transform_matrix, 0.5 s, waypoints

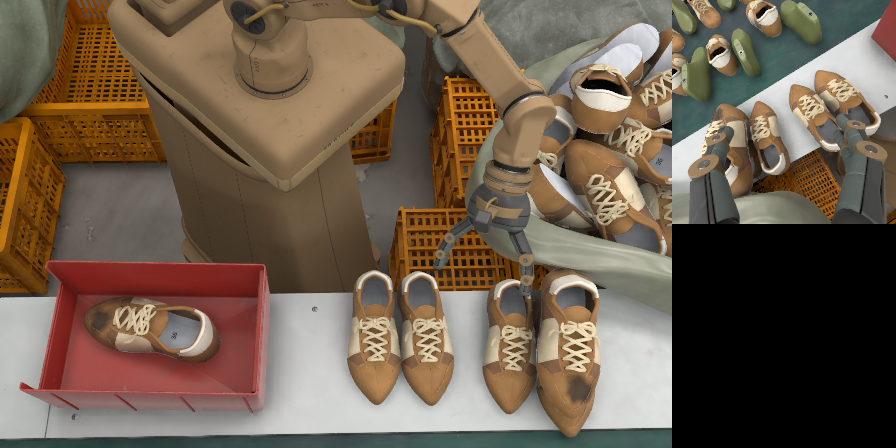R 498 -31 1004, 34 -55 -77, -93 -32 -18, 103, tips 0 -59 122, 10 58 123, -10 58 123. Camera 600 -426 1879, -30 32 -90, 72 70 0
matrix: 0.142 -0.931 0.336 0.498 -0.776 -0.316 -0.546 -0.031 0.615 -0.183 -0.767 1.004; gripper: 0.103; thumb: 0.000 -0.059 0.122; index: 0.010 0.058 0.123; middle: -0.010 0.058 0.123

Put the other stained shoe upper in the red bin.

matrix: 0.370 -0.744 0.556 0.566 -0.685 -0.623 -0.378 0.050 0.628 -0.241 -0.740 0.989; thumb: 0.000 -0.060 0.123
